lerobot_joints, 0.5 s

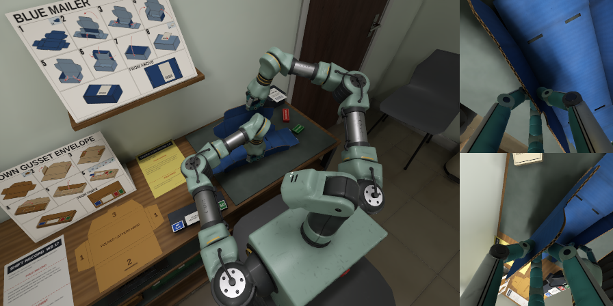R joints 119 40 -99 85 -102 97 21, 590 -208 241, 29 21 -93, -96 12 -27, 0, tips 0 -10 146, 5 3 145, -5 3 146. L joints 89 -7 -82 83 -142 119 41, 468 -140 54, 14 -1 -99, 98 -13 14, 0, tips 0 8 145, 5 -4 146, -5 -5 146. Torso joints 286. Base. Camera -42 234 862, 57 -29 -77, -52 -85 -6
{"right_j1.pos": 118.6, "right_j2.pos": 39.8, "right_j3.pos": -98.8, "right_j4.pos": 85.0, "right_j5.pos": -102.3, "right_j6.pos": 97.0, "right_j7.pos": 21.3, "right_grip.pos": 0, "right_thumb_x.pos": 0.0, "right_thumb_y.pos": -10.1, "right_thumb_z.pos": 145.7, "right_index_x.pos": 4.7, "right_index_y.pos": 3.5, "right_index_z.pos": 145.4, "right_middle_x.pos": -4.5, "right_middle_y.pos": 2.6, "right_middle_z.pos": 145.9, "left_j1.pos": 88.5, "left_j2.pos": -7.3, "left_j3.pos": -82.3, "left_j4.pos": 83.1, "left_j5.pos": -141.5, "left_j6.pos": 119.4, "left_j7.pos": 41.1, "left_grip.pos": 0, "left_thumb_x.pos": 0.0, "left_thumb_y.pos": 8.1, "left_thumb_z.pos": 145.2, "left_index_x.pos": 4.6, "left_index_y.pos": -4.0, "left_index_z.pos": 146.4, "left_middle_x.pos": -5.0, "left_middle_y.pos": -4.6, "left_middle_z.pos": 145.8, "t1.pos": 285.6, "forward.pos": 0.0, "left.pos": 0.0, "turn_left.pos": 0.0}

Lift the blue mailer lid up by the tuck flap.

{"right_j1.pos": 117.3, "right_j2.pos": 40.1, "right_j3.pos": -97.4, "right_j4.pos": 85.8, "right_j5.pos": -103.8, "right_j6.pos": 97.2, "right_j7.pos": 22.2, "right_grip.pos": 30, "right_thumb_x.pos": 0.0, "right_thumb_y.pos": 19.5, "right_thumb_z.pos": 124.2, "right_index_x.pos": -28.2, "right_index_y.pos": -16.7, "right_index_z.pos": 110.0, "right_middle_x.pos": 30.9, "right_middle_y.pos": -17.4, "right_middle_z.pos": 108.6, "left_j1.pos": 88.0, "left_j2.pos": -7.0, "left_j3.pos": -82.2, "left_j4.pos": 83.2, "left_j5.pos": -141.4, "left_j6.pos": 119.0, "left_j7.pos": 41.1, "left_grip.pos": 30, "left_thumb_x.pos": 0.0, "left_thumb_y.pos": -20.4, "left_thumb_z.pos": 124.1, "left_index_x.pos": -29.9, "left_index_y.pos": 17.0, "left_index_z.pos": 109.0, "left_middle_x.pos": 28.1, "left_middle_y.pos": 16.6, "left_middle_z.pos": 110.5, "t1.pos": 286.7, "forward.pos": 0.1, "left.pos": -0.1, "turn_left.pos": 0.0}
